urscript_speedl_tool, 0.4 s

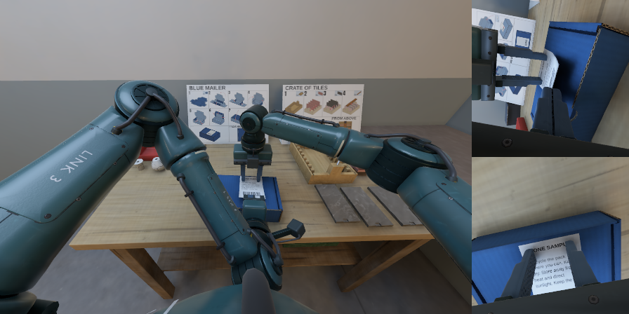R 51 375 382, 1 100 -1, 100 -1 -5, 39. L 43 361 278, 6 38 92, -2 93 -38, 0. Base. Head 6 37. Camera 453, 0 60 80, 100 0 0

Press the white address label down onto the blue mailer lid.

speedl(in_tool([0.000, -0.001, 0.001, 0.00, 0.00, 0.00]), a=5) # right
rq_move(163) # right
speedl(in_tool([0.000, -0.001, 0.000, 0.00, 0.00, 0.00]), a=5) # left
rq_move(222) # left
set_base([0.000, 0.000, 0.000])
set_head([0.00, 0.00])
